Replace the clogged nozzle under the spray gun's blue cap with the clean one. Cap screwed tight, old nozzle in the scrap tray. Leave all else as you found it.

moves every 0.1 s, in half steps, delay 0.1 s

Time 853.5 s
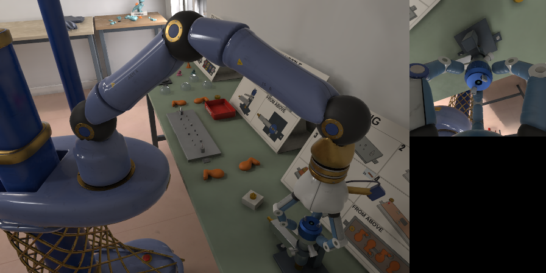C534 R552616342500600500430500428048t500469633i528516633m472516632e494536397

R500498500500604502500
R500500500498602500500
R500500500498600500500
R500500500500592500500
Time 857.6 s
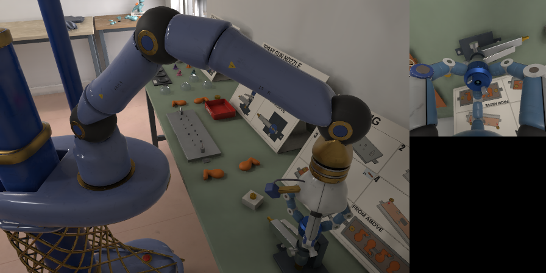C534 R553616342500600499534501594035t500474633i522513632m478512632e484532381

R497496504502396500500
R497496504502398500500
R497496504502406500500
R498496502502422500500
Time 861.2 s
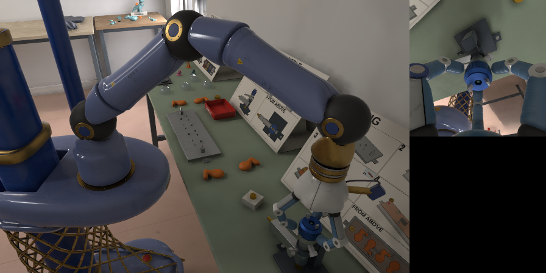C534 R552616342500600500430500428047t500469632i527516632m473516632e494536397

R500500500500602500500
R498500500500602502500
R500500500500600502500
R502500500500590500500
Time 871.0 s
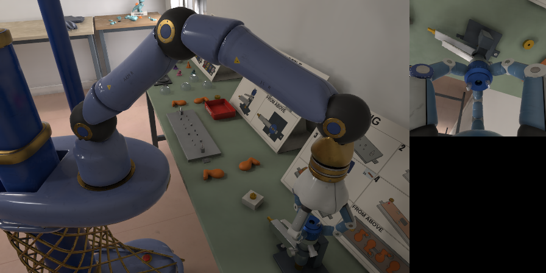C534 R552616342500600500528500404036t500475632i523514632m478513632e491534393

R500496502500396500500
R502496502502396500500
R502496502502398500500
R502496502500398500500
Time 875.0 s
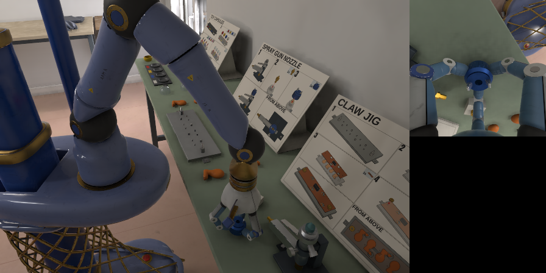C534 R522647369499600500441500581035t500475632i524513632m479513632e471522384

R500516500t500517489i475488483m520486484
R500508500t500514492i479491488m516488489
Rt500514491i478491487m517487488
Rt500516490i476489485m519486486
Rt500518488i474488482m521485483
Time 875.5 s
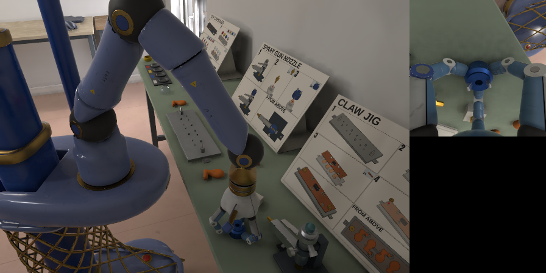C534 R522650369500600500441500581035t500475632i524513632m479513632e473523383

Rt500515491i479490487m518487487
Rt500505498i492496497m507495497
R500500500t500499500i500500501m500500501
Rt500498500i501500500m499501500
R500498500t500498500i501501500m499501500
R500490500t500498500i501501500m498501500
R500478500t500495501i504503502m494503501
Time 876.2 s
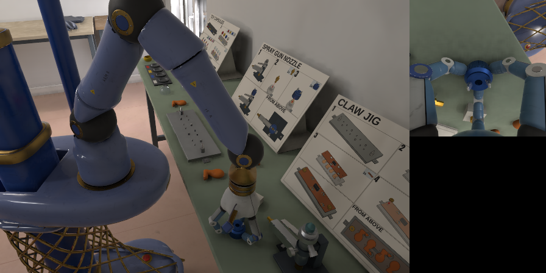C534 R522649369499600500441500581039t500472632i526514633m478514633e473523383

R500458500t500494502i505503503m493503502
R502442498t500496502i503502502
R508432491i500501500
R518428483m499500500
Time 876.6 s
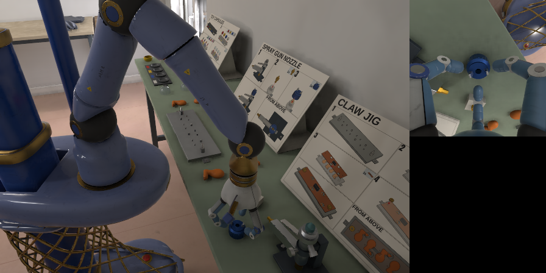C534 R522641369500600499441500581051t500467634i530517635m472517634e468519385

R537418471
R552408458
R560408449
R564412446
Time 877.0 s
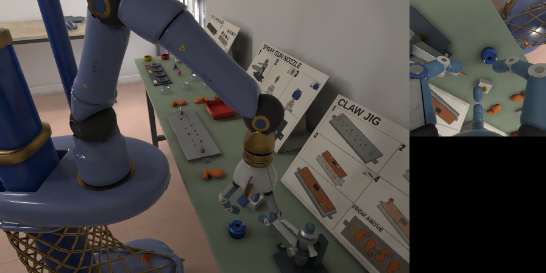C534 R529623362500600499441500581051t500467634i529517635m471517634e464517386

R569418443
R572426441
R567456445
R559488451
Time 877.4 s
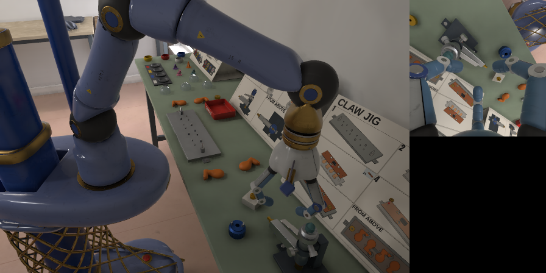C534 R544604350499600500441500581051t500467634i529517635m471517634e471523381

R540518467
R518534483
R505524495
hold
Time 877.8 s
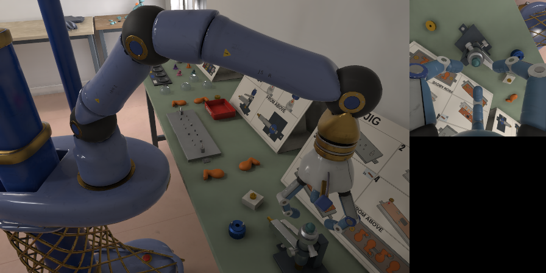C534 R552606343499600500441499581051t500467634i529517635m471517634e479531376

hold
hold
R500512500t500506498i496497498m505497498
R500524500t500511498i491494498m510494498
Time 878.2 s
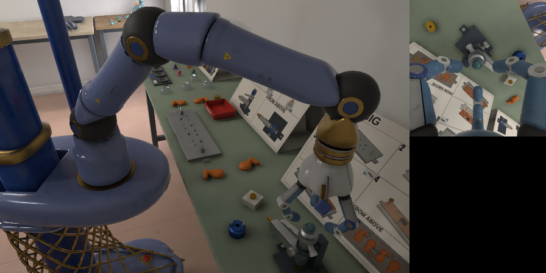C534 R552607342499600500441500581051t500467634i529517635m471517634e480531376

R500528500t500511498i491494498m510494498
R500526500500500498500i494497499m505497499
R500524500
R500520500t500505498i495498497m504497497
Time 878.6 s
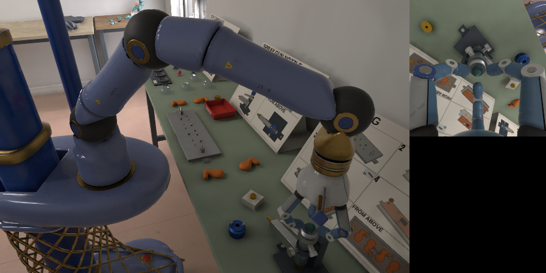C534 R552613342500600500441500581029t500478632i520511633m480512632e480532375

Rt500500501i498499500m502499500
R498504500t500502499i494497497m505497498
R498500500t500507496i487493493m512493493
Rt500501500i499499500m501499500
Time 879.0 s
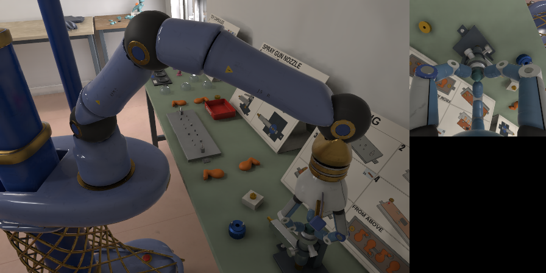C534 R552616342500600500441500581020t500481631i515509630m484509631e480532375

Rt500497502i504502503m497502503
Rt500500501i500500501m500500502
Rt500505498i493496497m507496497
Rt500509495i488493493m512493493
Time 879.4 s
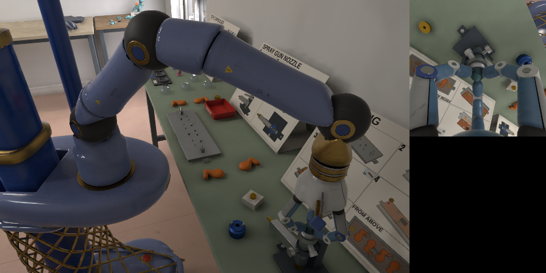C534 R552616342500600500441500581018t500482632i514508631m486508631e480532375

Rt500508496
Rt500508496i490494494
hold
Rm510495494
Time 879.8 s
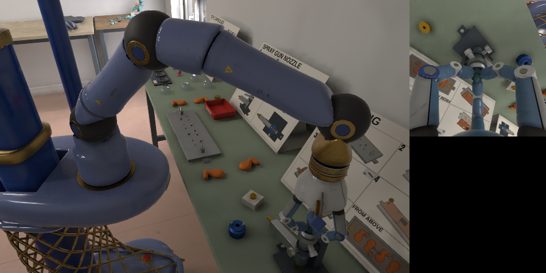C534 R552616342500600500441500581013t500484631i512507631m488507631e480532375

R500498500
R500492500
R500484500
R500472500
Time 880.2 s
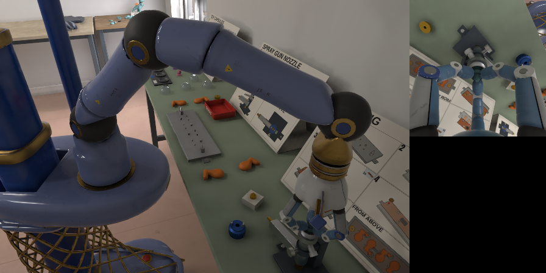C534 R552614342500600500441500581013t500484631i512507631m488507631e480532375

R499462504
R494464527500502500500
R488472557500506502500
R484482587500510502500
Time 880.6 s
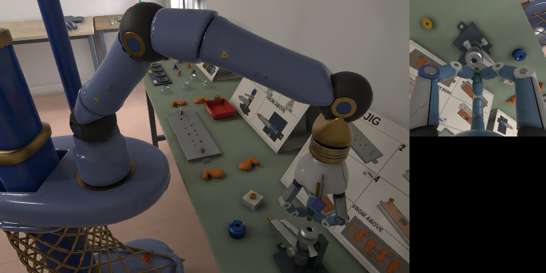C534 R552607346500600500442500582013t500484631i512507631m488507631e478530377

R478494606500512500500
R474502613500514500500
R476506615502516500500
R478510616502516500500
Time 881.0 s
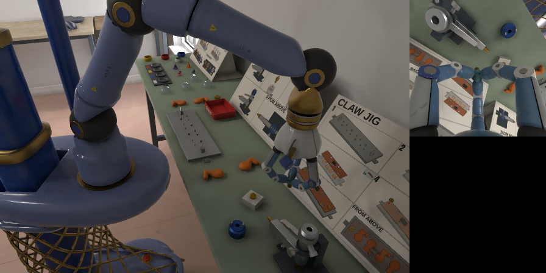C534 R547607370500600499450501587013t500484631i512507631m488507631e472521388

R476512615502514502500
R474514615502514502500
R476514614500514500500
R476514614500514500500
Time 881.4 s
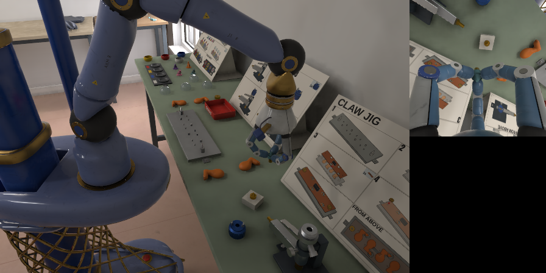C534 R542610395500600500461500592013t500484631i512507631m488507631e467516398

R476514615502514500500
R476516614502514500500
R476516614500516500500
R476516614500516500500
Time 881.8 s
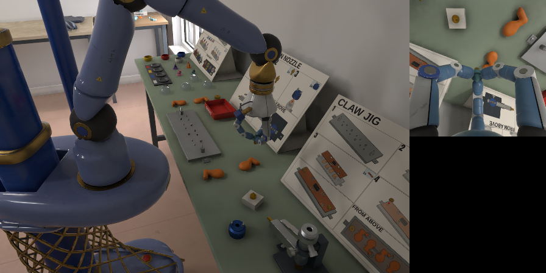C534 R537613420500600499471501596013t500484631i512507631m488507631e465514406

R476518614502514500500
R476518614502514500500
R476518614502514500500
R477518612502514500500i490493492
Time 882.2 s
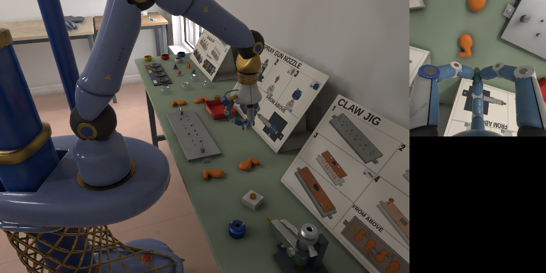C534 R533617446500600499482501598013t500484631i512507631m488507631e468515413

R477518612500514500500
R478518614500514500500
R479518612502514500500
R477518612502516498500
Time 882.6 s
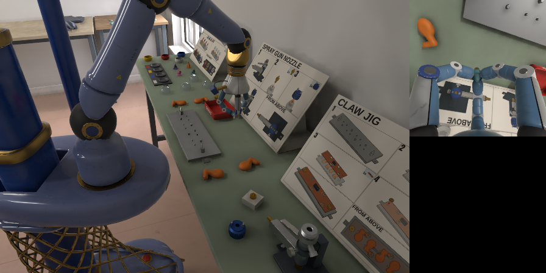C534 R528621471500600499493501600013t500484631i512507631m488507631e473519424

R476520614502516498500
R476520614502514498500
R479520612500514500500
R476522614500514500500
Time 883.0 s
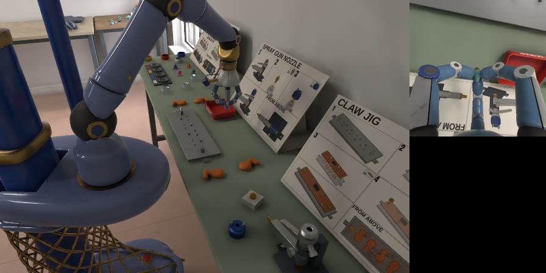C534 R523626496500600499505501600013t500484631i512507631m488507631e477526437

R477524610502514498500
R481522598502514498500
R484520585502514498500
R487520563502510498500
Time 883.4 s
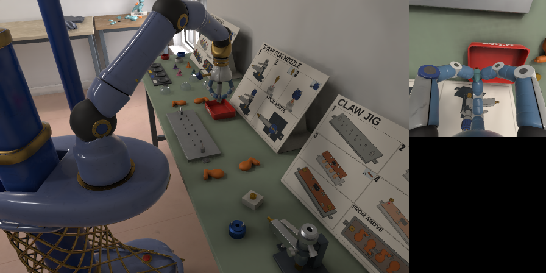C534 R518631519499600499516501599013t500484631i512507631m488507631e479537453

R491516541502508498500
R498508520
hold
R500500500
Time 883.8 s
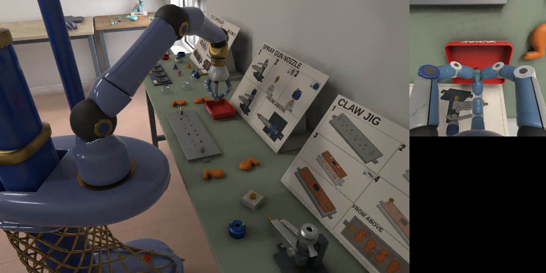C534 R517634527500600500521500598013t500484631i512507631m488507631e479543460

hold
R500504500
R500526500
R502548502
R502552502
